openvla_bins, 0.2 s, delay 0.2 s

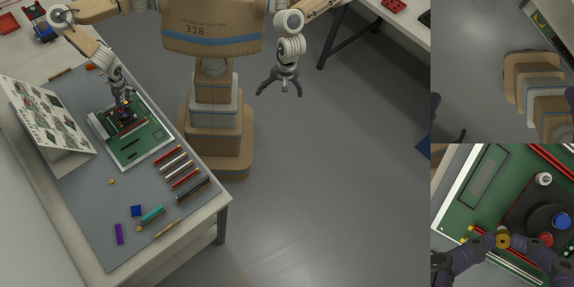R -400 -186 1577, 1 46 89, -36 83 -43, 11, tips 0 -14 146, 0 14 146. L 227 -178 1257, 1 47 88, -100 -4 3, 126, tips 0 75 146, 0 -74 147. Base. Camera 1388, 0 -47 -88

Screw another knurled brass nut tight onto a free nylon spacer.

129 128 127 128 86 48 39 128 127 128 128 129 127 128 128 128 128 128 128 255 128 128 128 128 128 128 128 128 128
